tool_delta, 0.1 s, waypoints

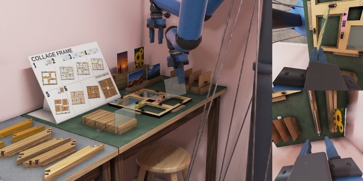R 106 386 2127, 0 100 0, -80 -1 59, 43. L 205 512 1776, 16 97 -19, -63 25 73, 6. Base. Camera 614, 0 30 95, 100 1 0

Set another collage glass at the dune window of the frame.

R501500499500500501500 L500502506500500500494 B500501500
